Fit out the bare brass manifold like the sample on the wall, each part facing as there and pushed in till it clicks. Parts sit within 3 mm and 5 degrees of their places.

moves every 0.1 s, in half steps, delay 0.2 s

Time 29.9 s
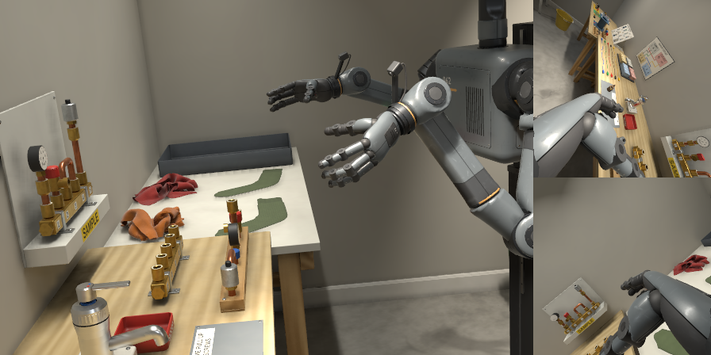C515 R509566702441521422420495559096t517487622i529606624m506607625r482607621e635595744 L523571555406522527516458590096t517513622i529394624m506393625r482393621e620626560

hold
B502500496
B506500485
B511500468
R497502503 L496502501 B516499452
R498502504 B521499441
L496500504 B525498434
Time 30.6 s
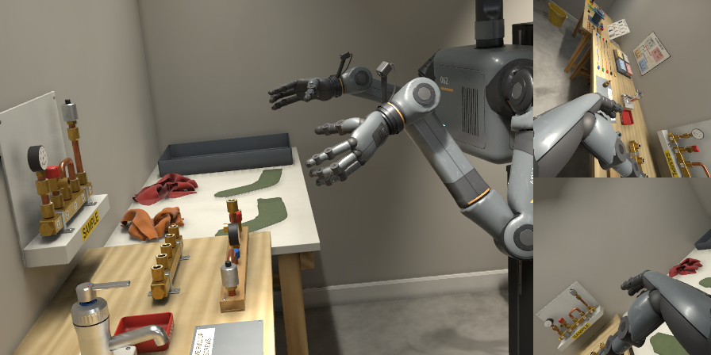C515 R511566711435521427425495565096t517487622i529606624m506607625r482607621e639595743 L513571563409522534523458588096t517513622i529394623m506393625r482393621e610626560

B527498429
B527498426
B526498430
B524498435
B521499444
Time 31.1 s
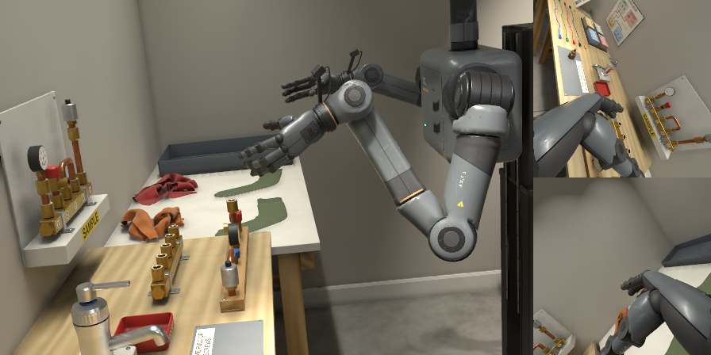C515 R521566743417521448446495584096t517487622i529606624m506607625r482607621e653595737 L481572601422522559547458578096t517513622i529394623m506393625r482393621e577626569

B516499456
B511499469
L504498496 B506499483
R500498497 L504498496
hold
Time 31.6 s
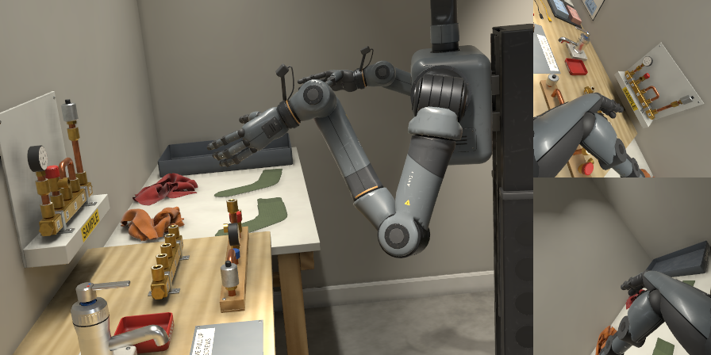C515 R529566756411521459457495590096t517487622i529606623m506607625r482607621e660595733 L471571619430522568556458571096t517513622i529394623m506393625r482393621e559626577

L500500497
hold
hold
R500500500
hold
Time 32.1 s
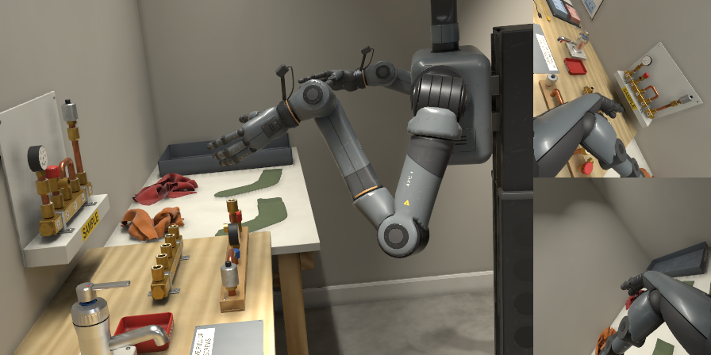C515 R529566755411521459457495590096t517487622i529606623m506607625r482607621e660595733 L471571618430522568556458571096t517513622i529394623m506393625r482393621e560626577

hold
L499506496493504501500t500497501i500503501m500503500r500503500 B500500500
L496512490483508502500t500492502i499508501m500509500r501509500
L494520481471512504500t500489501i499511501m500512500r501512500
L494526473463516507500t500489501i499512500m500512500r501512500
L495534467456518508500t500488500i499511500m500512500r501512500
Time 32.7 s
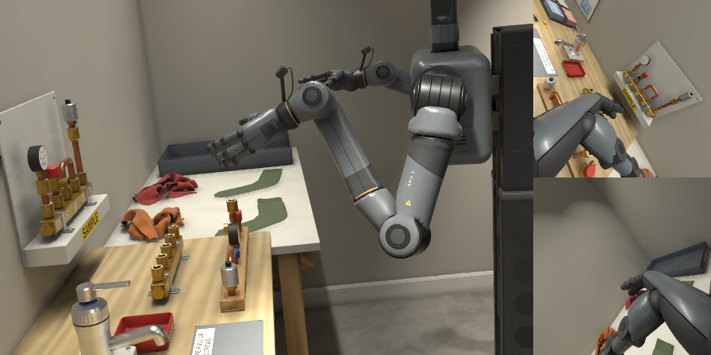C515 R529566755411521459457495590096t517487622i529606623m506607625r482607621e660595733 L471573617432527569560465572092t517508623i528400625m506399625r483399621e561626572

L496538463450520507500t500489500i499512500m500512500r501512500e532482419
L496538460449520509500t500489500i499512500m500512500r501512500e535474417
L498538459447520510500t500489500i499511500m500512500r501512500e539470421
L499538455446518509500t500490500i499510500m500511500r501511500e542468427
L502538452447518507500t500490500i500505500m500505500r500505500e540464431
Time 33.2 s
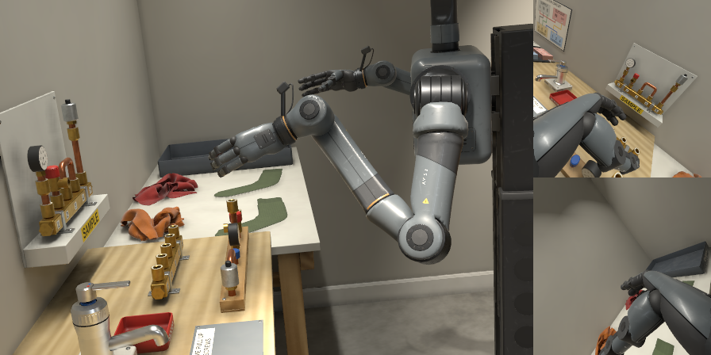C515 R529566755411521459457495590096t517487622i529606623m506607625r482607621e660595733 L470583608441551562574502568057t517491624i527418625m506417625r484418621e570621552

L502536452447518507500t500502500i500501500m500501500r500504500e543460434
L504536451447516507500t500490498i499508499m500504499e543456440
L505534446446516506500t500499500i500502500m500502500
L507534445446516506500t500493499i500504499m500502499
L508532444446516506500t501481496i499510498m500506499
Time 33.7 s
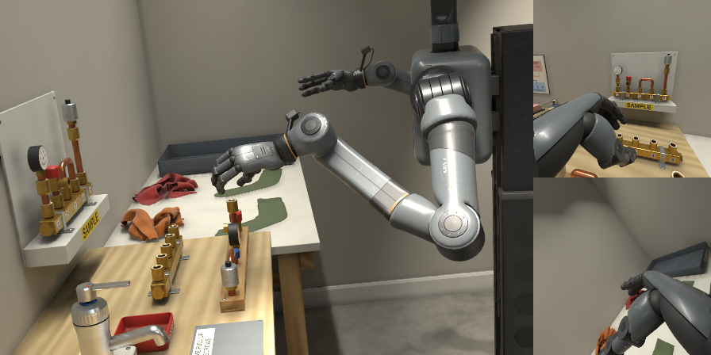C515 R529566755411521459457495590096t517487622i529606623m506607625r482607621e660595733 L471594594445574540582537544037t517480623i526428625m506426624r485427621e581609534

L510528445447514507500t500501500i500498500m500500501
L510524448452512506500m500499501
L508520455457510504500e530454470
L506514468469508501500
L505508479480506502500
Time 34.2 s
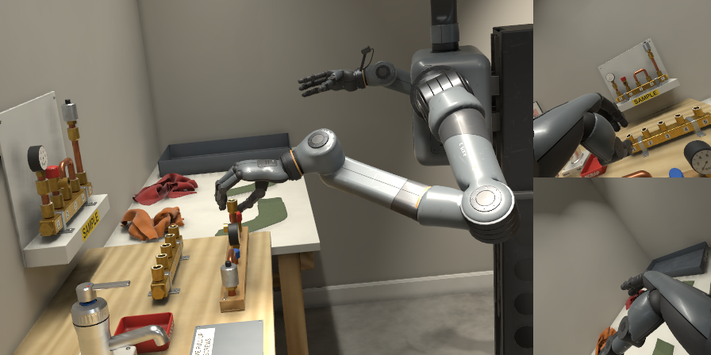C515 R529566755411521459457495590096t517487622i529606623m506607625r482607621e660595733 L473602577444583506583555508034t517478623i526428624m506427625r485427621e592597525

L503504489
L500500497497500500500
hold
hold
L500518500t500498500i500502500m500502500r500502500
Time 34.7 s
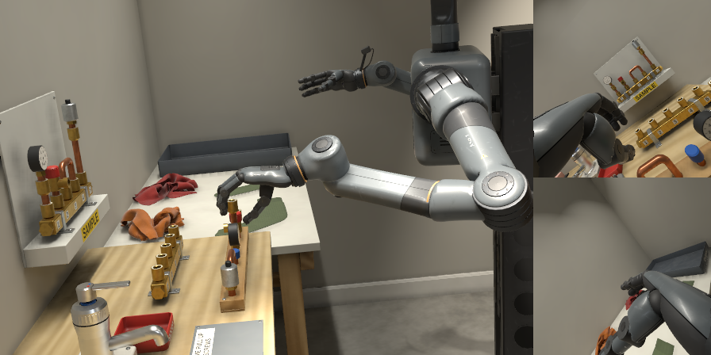C515 R529566755411521459457495590096t517487622i529606623m506607625r482607621e660595733 L474603574444583500583556500036t517480623i526427624m506427625r485427621e593594523

L500536497t500496500r501506500
L499556496500498500500t500498500i500501500m500502500r500502500
L497570497t500496500i500504500m500505500r500504500
L489574499501498501500t500496500e510538529
L480566499i500504500m500505500r500505500
